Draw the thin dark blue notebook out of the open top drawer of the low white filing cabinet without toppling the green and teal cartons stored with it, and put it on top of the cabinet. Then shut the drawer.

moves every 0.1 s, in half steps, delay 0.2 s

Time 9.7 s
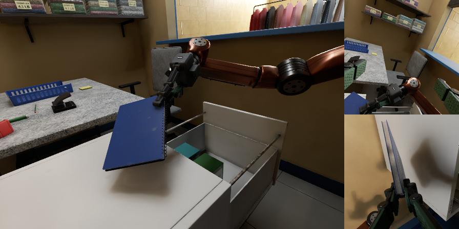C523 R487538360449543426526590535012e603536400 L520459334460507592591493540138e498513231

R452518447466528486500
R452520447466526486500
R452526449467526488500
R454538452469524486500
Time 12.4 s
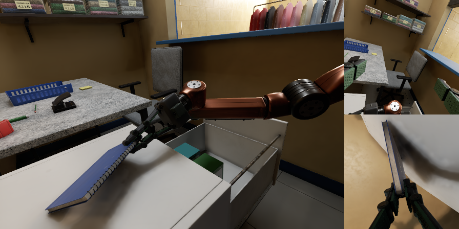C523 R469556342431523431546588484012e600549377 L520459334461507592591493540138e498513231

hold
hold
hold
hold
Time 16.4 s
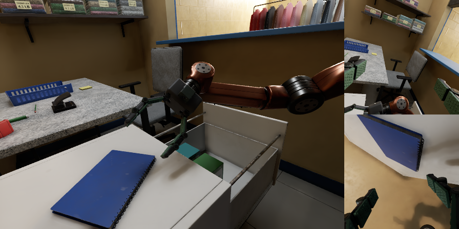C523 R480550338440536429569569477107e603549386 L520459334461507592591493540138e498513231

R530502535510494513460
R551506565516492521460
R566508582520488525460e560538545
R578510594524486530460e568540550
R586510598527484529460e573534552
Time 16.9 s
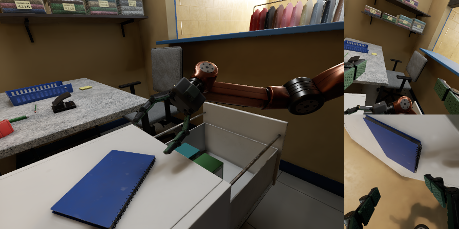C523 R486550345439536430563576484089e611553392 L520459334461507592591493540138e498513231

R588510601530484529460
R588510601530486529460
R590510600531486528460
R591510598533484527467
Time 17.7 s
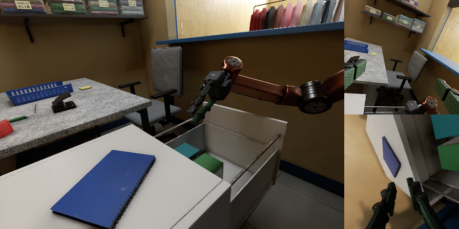C523 R517554381437541434532591526018e639561411 L520459334461507592591493540138e498513231

R595508597537486522500
R595508597538486521500e584494535
R595510594538488521500
R595508594538488518500
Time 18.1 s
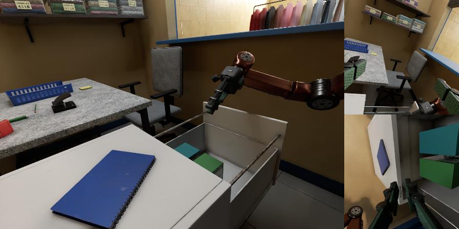C523 R535556398436547439516586548016e655561418 L520459334461507592591493540138e498513231

R597508593538488518500
R597508593540488519500
R597508593540490519500e589490512
R597508593541490518500e588490508
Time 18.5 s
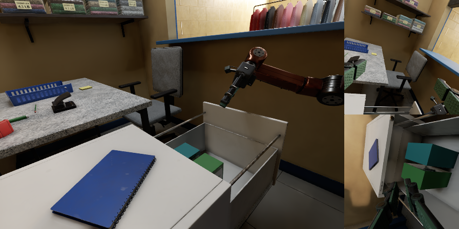C523 R552558415434553446503573569016e672559423 L520459334461507592591493540138e498513231

R597510593540490517500e585490502
R595512591540488517500
R593520588540488519500
R587532583540488519500
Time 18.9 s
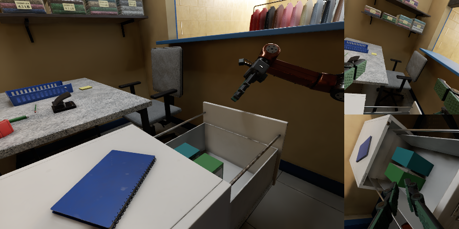C523 R570559431431558457491553585016e687557423 L520459334461507592591493540138e498513231

R577558573540490519500
R561582560538490518500
R538606538533490515500e535542450
R514614514526490514500e512550448
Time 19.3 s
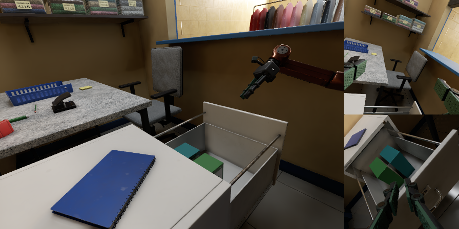C523 R585567446426559466479528594016e701559419 L520459334461507592591493540138e498513231

R486600489518494510500
R466570469511496506500
R453536459
R447514454
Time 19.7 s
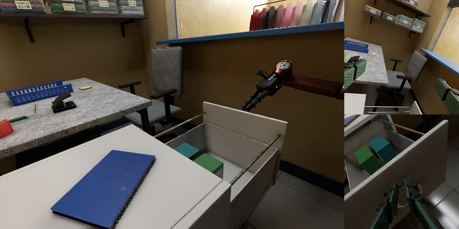C523 R587585448423557471472512595016e701567411 L520459334461507592591493540138e498513231

R437502447501500501500
R425500434501498501500e456520490
R406498419500496503500e442522491
R396500412500496500500e432522492
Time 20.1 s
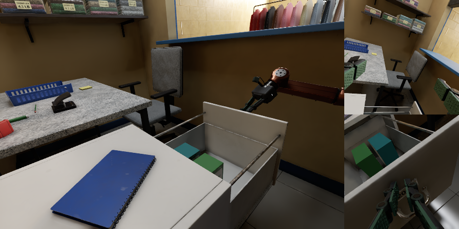C523 R578589440423557471472510595016e697569409 L520459334461507592591493540138e498513231

R396500412499496501500e428518491
R402498414499496501500e426516489
R405498417499496501500e428514488
R405498417500496500500e425512488
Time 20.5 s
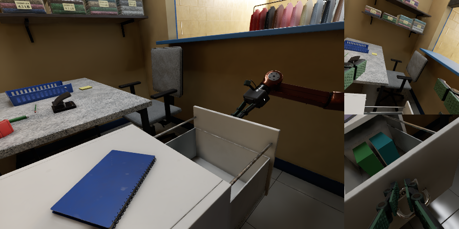C523 R560589425424557469469510595016e684573408 L520459333460507592591493540138e498513231

R403498416500496503500
R403498416500494503500
R403498416
R405498417499496501500
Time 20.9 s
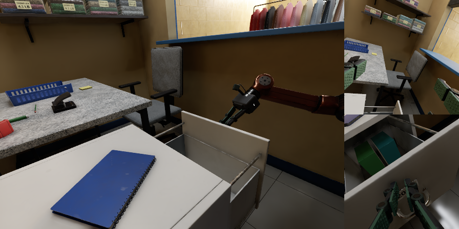C523 R542589410425557467466510594016e670575406 L520459334460507592591493540138e498513231

R405498417499496501500e414502474
R405500417499496501500e412500470
R403500416500496500500e411496468
R405500417501496501500e413490468
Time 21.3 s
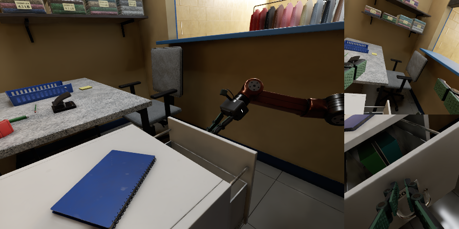C523 R525589396425556464463511592016e654574402 L520459334460507592591493540138e498513231

R413500423501496501500e419488468
R423500433
R437498444499498501500
R447498454
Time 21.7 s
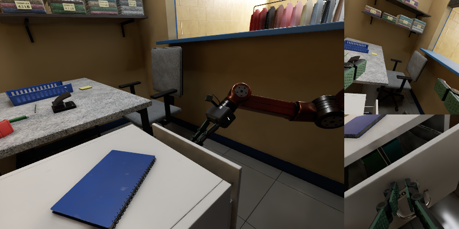C523 R510589383426556462461510591016e642573398 L520459334460507592591493540138e498513231

R456498462
R463498469501498501500
R477498480
hold
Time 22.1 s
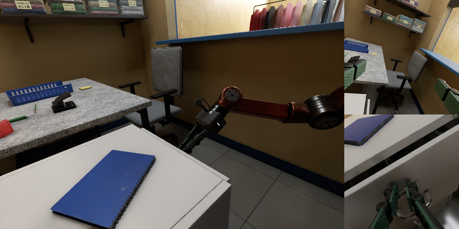C523 R499589374427556461460511591016e633570394 L520459334460507592591493540138e498513231

R499500499
hold
hold
hold
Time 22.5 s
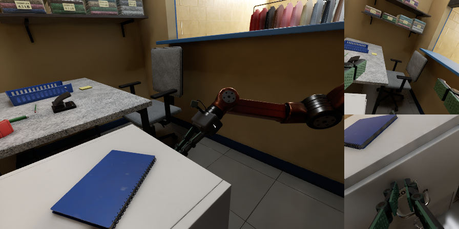C523 R496589372427556461459510591016e630569393 L520459334461507592591493540138e498513231

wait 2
R497498497
R494498494
R491498492
R490500490
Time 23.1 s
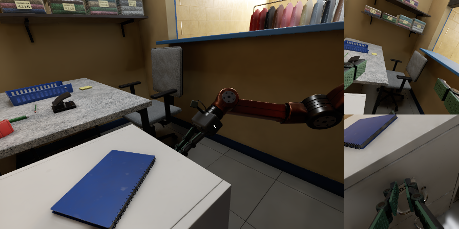C523 R496589372427556461459510591016e630569393 L520459334461507592591493540138e498513231

R490500490
R490500490
R491500492
R491500492
